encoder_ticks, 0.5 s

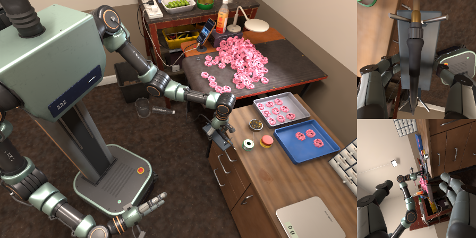R joints -5 11 85 102 -63 94, 492 -104 807, 47 88 -6, -23 6 -97, 100, tips 0 -59 146, 12 58 146, -12 58 147. L joints 28 9 69 7 -99 62, 555 317 732, -4 2 -100, -42 -91 0, 64, tips 0 41 145, 12 -40 147, -12 -39 147. Torso joints 673. Camera 671 -288 1605, -30 54 -79, 88 47 -1
1996,2173,3010,3211,1332,3118,100,0,-59,146,12,58,146,-12,58,147,2368,2156,2830,2132,919,2749,64,0,41,145,12,-40,147,-12,-39,147,673

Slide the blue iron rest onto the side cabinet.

1986,2187,3016,3230,1332,3112,100,0,-60,146,12,57,146,-12,58,147,2390,2277,2704,2236,1043,2672,49,0,16,140,12,-18,143,-12,-18,143,673
